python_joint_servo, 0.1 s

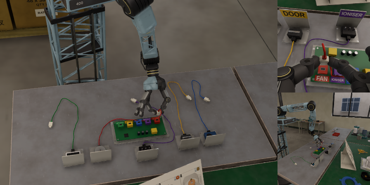R joints -4 75 21 118 33 -67 75, 670 147 107, 72 -18 -68, -23 -97 1, 13, tips 0 -19 175, 30 95 176, 0 17 177, -30 107 171. Torso joints 779. Camera 1680 -547 1569, -59 33 -74, 45 89 4
arm.servo_j([-0.074, 1.315, 0.358, 2.052, 0.582, -1.177, 1.317])
arm.gripper.move(0.013)
arm.move_thumb(0.000, -0.019, 0.175)
arm.move_index(0.030, 0.095, 0.176)
arm.move_middle(0.000, 0.017, 0.177)
arm.move_ring(-0.030, 0.107, 0.171)
torso.move(0.779)

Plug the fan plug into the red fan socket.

arm.servo_j([-0.101, 1.358, 0.350, 2.039, 0.570, -1.291, 1.369])
arm.gripper.move(0.000)
arm.move_thumb(0.000, 0.002, 0.165)
arm.move_index(0.030, 0.096, 0.175)
arm.move_middle(0.000, -0.015, 0.160)
arm.move_ring(-0.030, 0.109, 0.170)
